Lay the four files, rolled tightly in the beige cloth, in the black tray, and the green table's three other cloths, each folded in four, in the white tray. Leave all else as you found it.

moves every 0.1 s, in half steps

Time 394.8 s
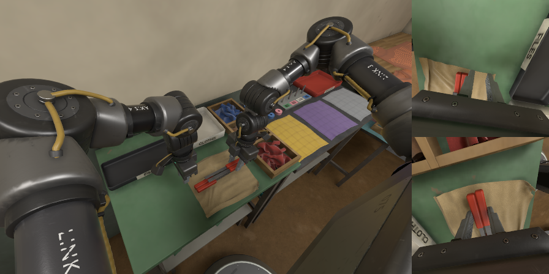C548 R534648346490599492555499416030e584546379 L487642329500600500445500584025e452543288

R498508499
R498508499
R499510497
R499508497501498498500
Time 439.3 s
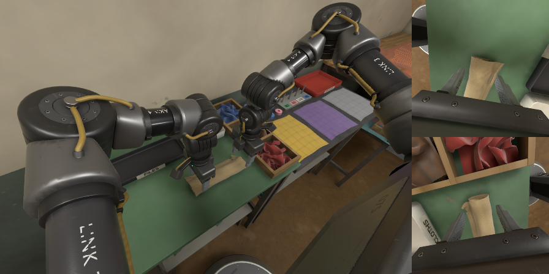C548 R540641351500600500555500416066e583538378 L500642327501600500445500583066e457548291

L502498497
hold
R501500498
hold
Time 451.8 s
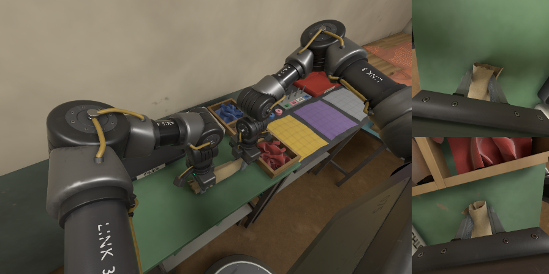C548 R540652351500600500555500416031e581548379 L501652326500600500446500584034e459555293

hold
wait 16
R500500500500500500497
hold
hold
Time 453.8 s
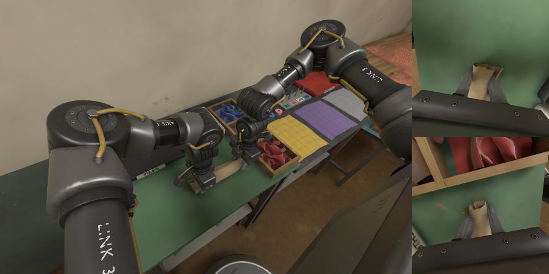C548 R540652351500600500555500416030e581547379 L501652326500600500446500584034e459555293

hold
hold
hold
hold
R498500499500502500500 L499498497
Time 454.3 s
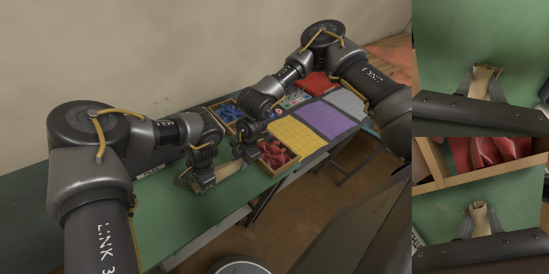C548 R540652351500600500555500416030e581547379 L501652326500600500446500584034e459555293

R498496499 L499494497
R499492502500502500500 L500490500
R499490502 L500488500
R499488502500502500500 L500486500
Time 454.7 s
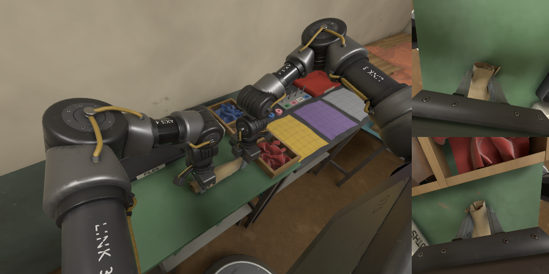C548 R540650351500600500554500416029e581546379 L501650326500600500446500584034e459553293

R498484499 L499484502
R496480500 L497480501
R494478501e499478497 L494478501
R494480501e499478497 L493480500
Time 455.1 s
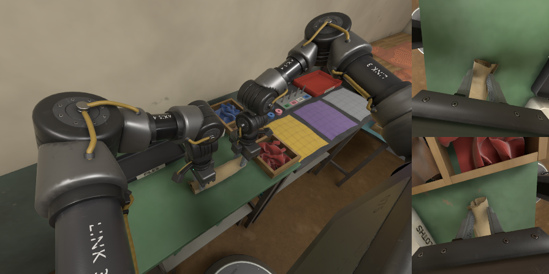C548 R539646351500600500553500415028e581543378 L501646326500600500446500584031e458550292

R496488500 L496488500
R498496499
hold
hold
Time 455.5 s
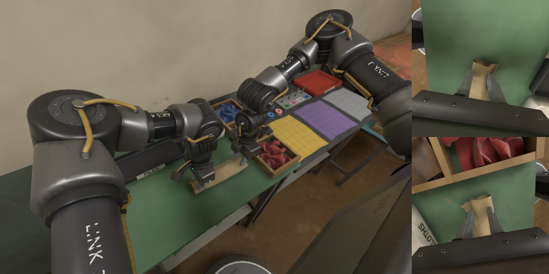C548 R538645351500600500553500415028e581542378 L500645326500600500446500584031e458549292

hold
R501500498500500500509 L501500498500500500507
R503500499500500500518 L501502498500500500513
R506502499 L502502501
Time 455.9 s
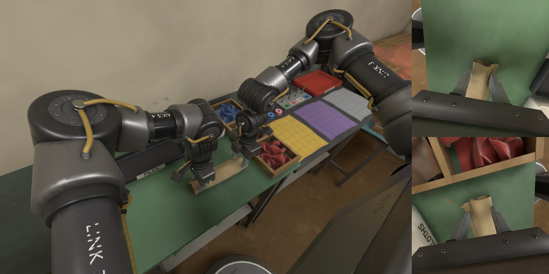C548 R539645351500600500553500415046e581542378 L500645326500600500446500584044e458549292

R507502497500500500512 L503504502500500500510
R507502497 L504504500
R506502499 L503506499
R503506499 L500508500
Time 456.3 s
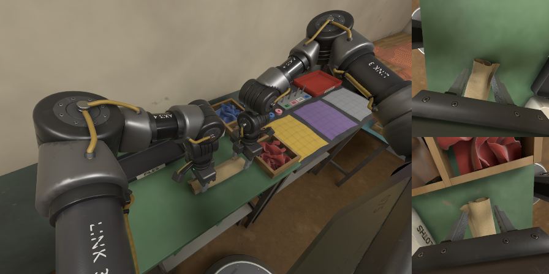C548 R540646351500600500553500415056e582542378 L501646326500600500446500584050e458550292

R501510498 L500510500
R500516500 L500516500
R500520500500500500503 L500520500
R500522500 L501520498
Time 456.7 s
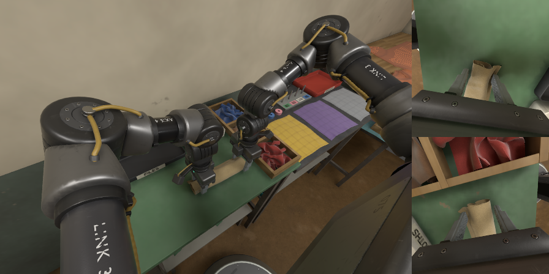C548 R540650351501600500553500415059e581545379 L501650326500600500446500584050e459553293

R500520500 L500518500
R501516498 L500512500
R500508500 L500508500
hold
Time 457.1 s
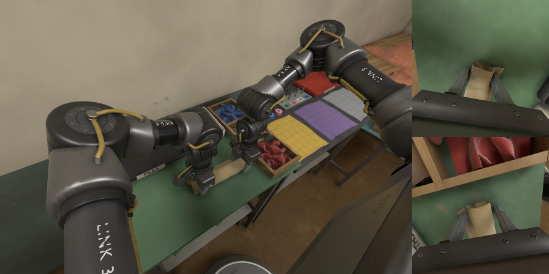C548 R540652351500600500553500415059e581548379 L501652326500600500446500584050e459555293

hold
R501500498500500500492 L501498498500502500497
hold
L500500500
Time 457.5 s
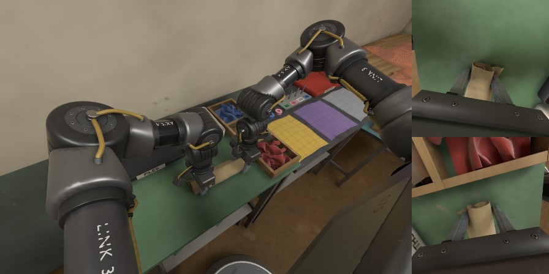C548 R540652351500600500553500415051e581548379 L501652326500600500447500585047e459555293

hold
hold
R500500500500500500495 L500500500500498500496
hold
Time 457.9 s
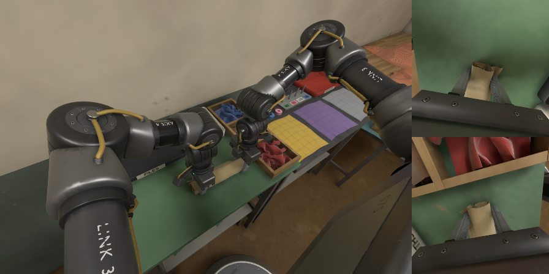C548 R540652351500600500553500415046e581548379 L501652326500600500446500584043e459555293

hold
L501500498
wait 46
R498500499500500500493 L500500500500500500496
hold
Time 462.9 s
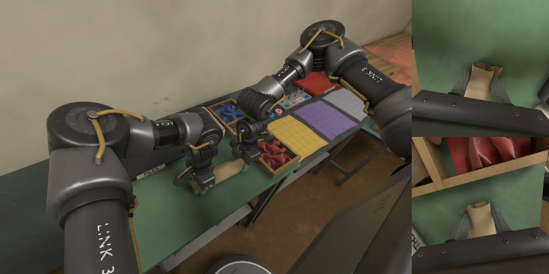C548 R540652351500600500553500415046e581548379 L501653326500600500446500584043e459555293

R500500500
R500500500500500500490
R500500500500500500495 L500498500500502500496
R500500500500500500503
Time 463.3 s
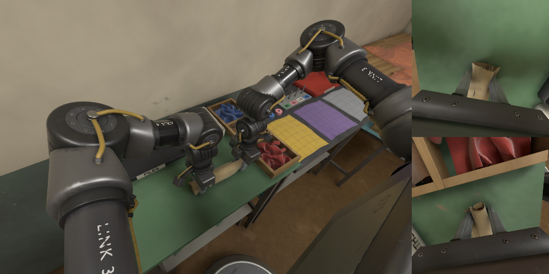C548 R540652351500600500553500415034e581548379 L501652326500600500447500585035e459555293

L501500498
hold
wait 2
R500500500500500500497 L500500500500500500497
hold
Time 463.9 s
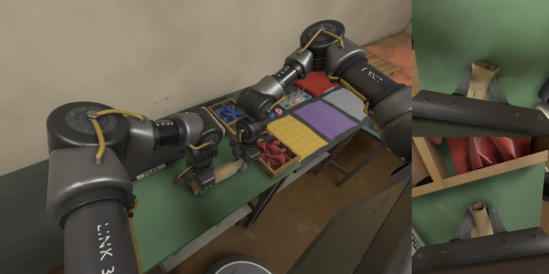C548 R540652351500600500553500415034e581548379 L501652326500600500447500585035e459555293

hold
R500500500500500500497 L500500500498500499497
R500500500500500500497
L500500500500500500497
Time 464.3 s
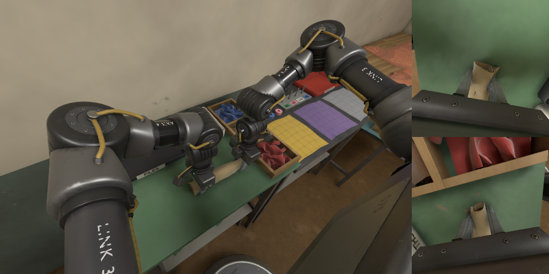C548 R540652351500600500553500415029e581548379 L501652326500600500447500585033e459555293

R500500500500500500497
L501500498500500500497
R500500500500500500497
hold
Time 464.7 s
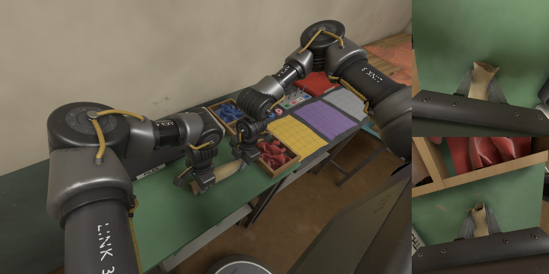C548 R540652351500600500554500416023e581548379 L501653326500600500446500584033e459555293

R500500500500500500497
hold
R500500500502500501497
hold
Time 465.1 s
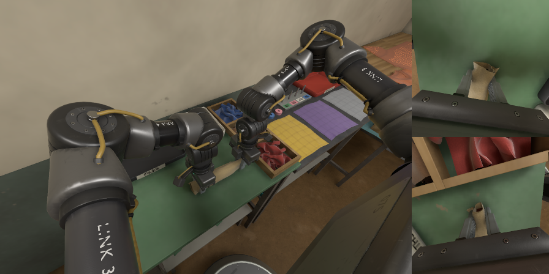C548 R540652351500600500554500416020e581548379 L501653326500600500446500584033e459555293

R500500500500500500497
hold
R500500500500500500497
hold
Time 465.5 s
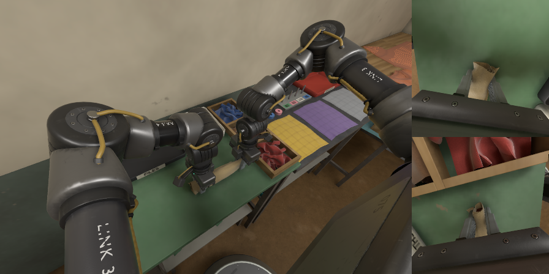C548 R540652351500600500554500416019e581548379 L501653326500600500446500584033e459555293

hold
hold
hold
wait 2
R500500500500502500497
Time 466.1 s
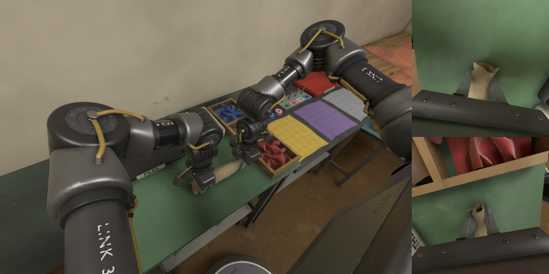C548 R540652351500600500554500416019e581548379 L501653326500600500446500584033e459555293

hold
hold
hold
hold
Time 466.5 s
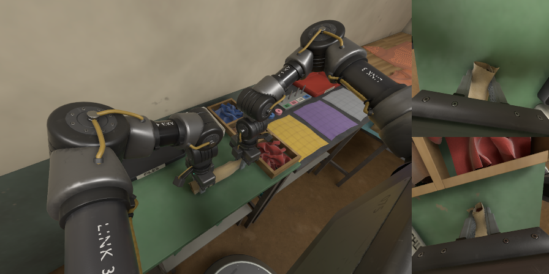C548 R540652351500600500554500416019e581548379 L501653326499600500446500584033e459555293

hold
hold
L500498500
hold
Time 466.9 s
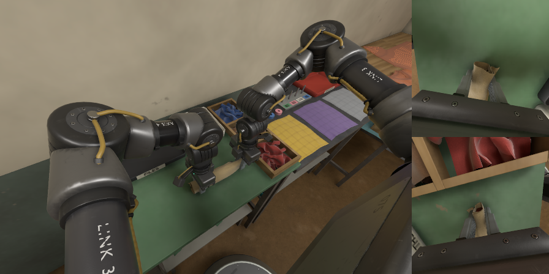C548 R540652351500600500554500416019e581548379 L501653326500600500446500584033e459555293

hold
hold
hold
hold
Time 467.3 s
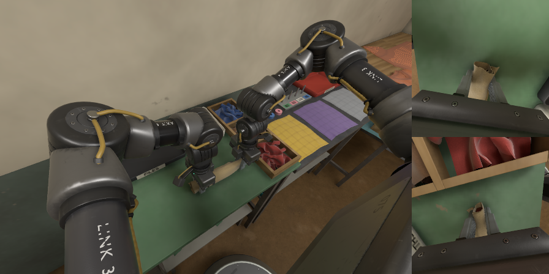C548 R540652351500600500554500416019e581548379 L501652326500600500446500584033e459555293

hold
hold
hold
hold
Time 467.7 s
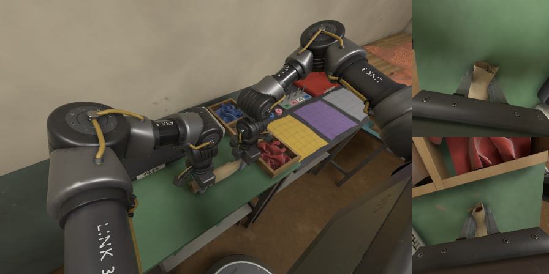C548 R540652351500600500554500416019e581548379 L501652326500600500446500584033e459555293

hold
hold
hold
hold
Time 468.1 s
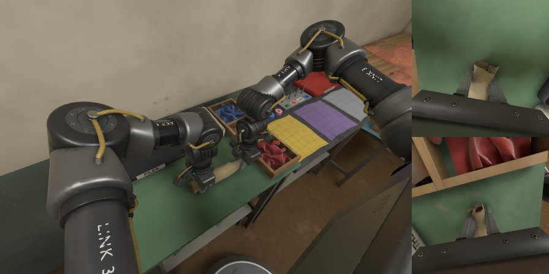C548 R540652351500600500554500416019e581548379 L501652326500600500446500584033e459555293

hold
hold
hold
hold
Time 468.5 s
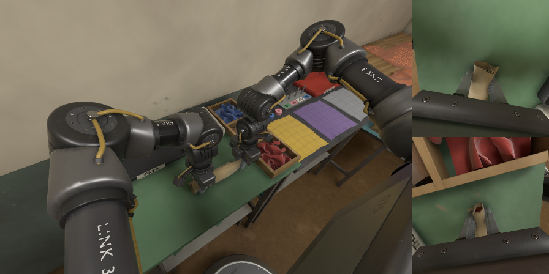C548 R540652351500600500554500416019e581548379 L501652326500600500446500584033e459555293

hold
hold
hold
hold
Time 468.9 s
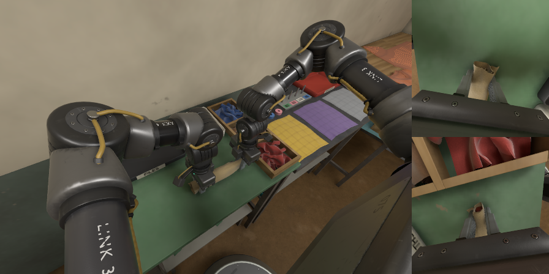C548 R540652351500600500554500416019e581548379 L501652326500600500446500584033e459555293

hold
R500498500 L501498498
R500496500 L501496498
R499496502
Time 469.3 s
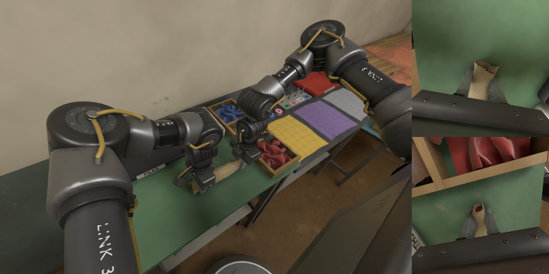C548 R540652351500600500554500416019e581548379 L501652326500600500446500584033e459555293

R499494502 L500494500
R498494499 L500494500501502498500
R498494499 L501494498
R500494500 L501494498
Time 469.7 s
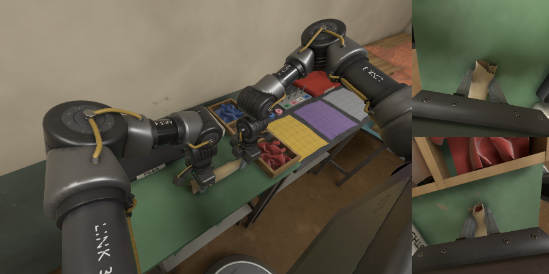C548 R540651351500600500554500416019e581547379 L501651326500600500446500584033e458554292

R500492500502500501500 L500492500
R500494500
R500494500 L501494498
R500494500 L501494498
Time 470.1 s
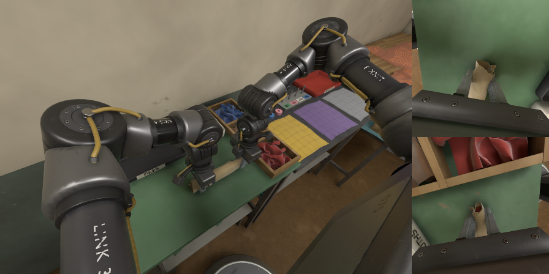C548 R540650351500600500554500416019e581546379 L501650326500600500446500584033e458554292

R500494500 L501494498
R500496500
R500496500 L500496500
L498496499500502500497
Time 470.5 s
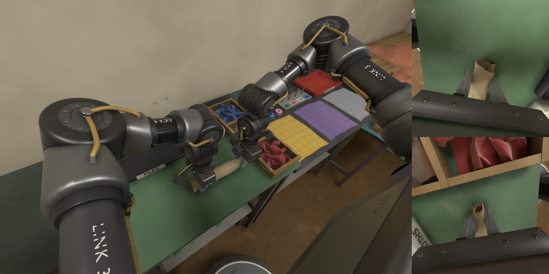C548 R540649351500600501554501416019e582545379 L501649326500600500446500584033e458553292

R500498500 L498496499498502499497
hold
L501500498500500500497
L501500498
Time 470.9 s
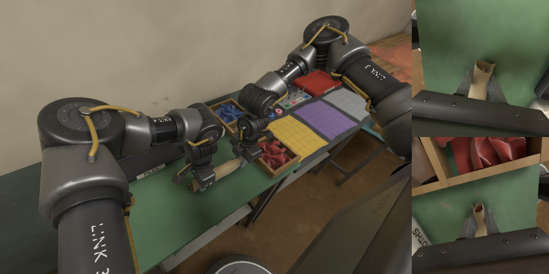C548 R540649351500600500554500416019e582545379 L501649326501600500446500584033e458553292

hold
L500498500500502500497
hold
L501500498500502500497
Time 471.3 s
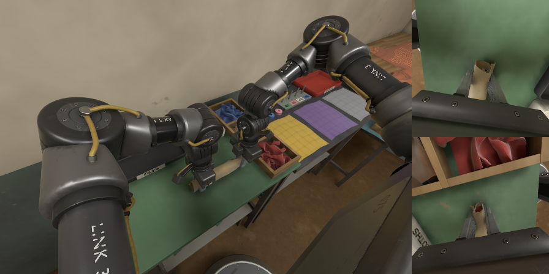C548 R540649351500600500554500416019e582545379 L501649326500600500447500585032e458553292

L501500498
hold
hold
L500500500500500500500
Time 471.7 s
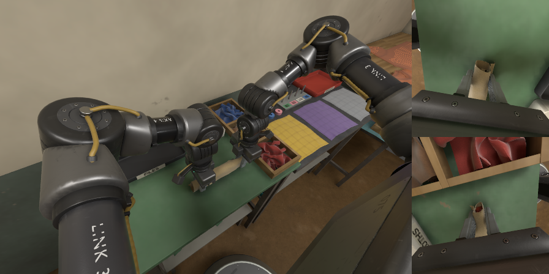C548 R540649351500600500554500416019e582545379 L501649326500600500447500585033e458553292

hold
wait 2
L499498497
hold
hold
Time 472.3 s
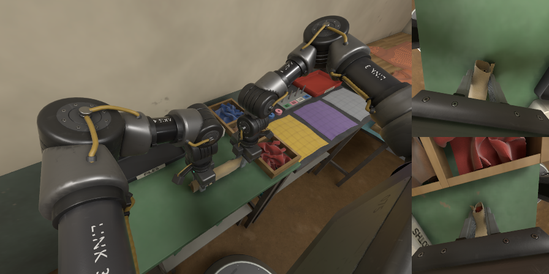C548 R540649351500600500554500416019e582545379 L501649326500600500446500584033e458553292

hold
hold
hold
hold
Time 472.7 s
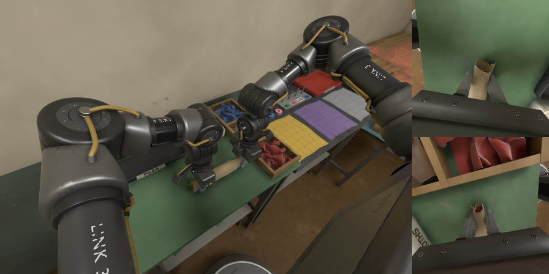C548 R540649351500600500554500416019e582545379 L501649326500600500446500584032e458553292

hold
hold
hold
hold
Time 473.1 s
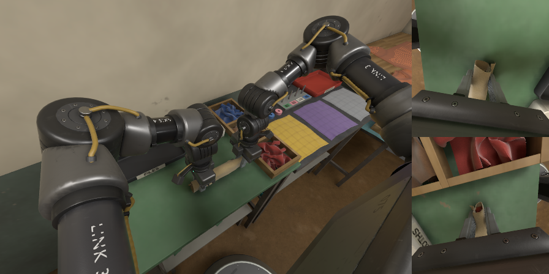C548 R540649351500600500554500416019e582545379 L501649326500600500446500584032e458553292

hold
hold
hold
hold
L500500500500502500497
